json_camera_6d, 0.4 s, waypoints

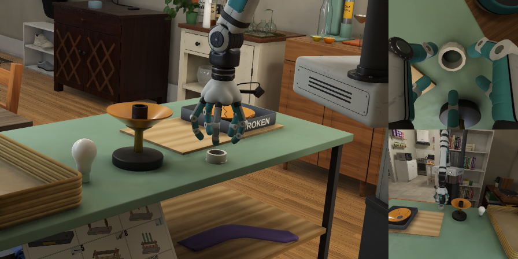R 63 14 1681, -6 96 28, -71 15 -68, 76, tips 0 -47 146, 43 -14 147, 27 37 147, -27 37 147, -43 -14 146. Camera 554, 7 -96 -28
{"arm": {"position": [0.063, 0.014, 1.681], "rotation": [0.697, 0.241, -0.675, -0.714, 0.149, -0.684], "gripper": 0.076, "thumb": [0.000, -0.047, 0.146], "index": [0.043, -0.014, 0.147], "middle": [0.027, 0.037, 0.147], "ring": [-0.027, 0.037, 0.147], "little": [-0.043, -0.014, 0.146]}}

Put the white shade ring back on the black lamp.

{"arm": {"position": [0.059, 0.055, 1.695], "rotation": [0.697, 0.246, -0.673, -0.714, 0.149, -0.684], "gripper": 0.063, "thumb": [0.000, -0.041, 0.146], "index": [0.034, -0.011, 0.145], "middle": [0.021, 0.030, 0.145], "ring": [-0.022, 0.030, 0.145], "little": [-0.035, -0.011, 0.145]}}
